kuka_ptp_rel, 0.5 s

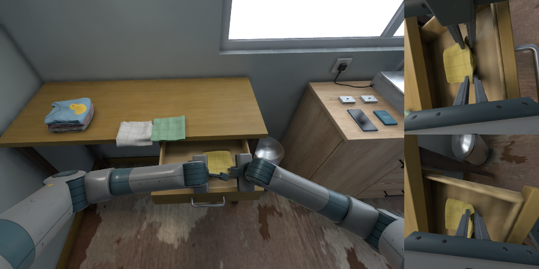R joints 25 37 -57 116 19 -73 -30, 553 -149 755, 50 17 -85, -86 0 -51, 15. L joints 47 18 -87 105 18 -79 -4, 553 -42 758, 49 -17 -85, -86 1 -50, 14. Torso joints 767. Base. Head -3 49. Camera 133 -5 1489, 66 -3 -75, -5 -100 0

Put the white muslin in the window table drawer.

R: PTP_REL {A1 -0.29, A2 0.45, A3 0.11, A4 1.65, A5 -0.46, A6 -0.89, A7 0.50}
R: GRIP(24.0)
L: PTP_REL {A1 0.10, A2 0.05, A3 0.15, A4 1.46, A5 0.08, A6 -1.40, A7 0.30}
L: GRIP(24.1)
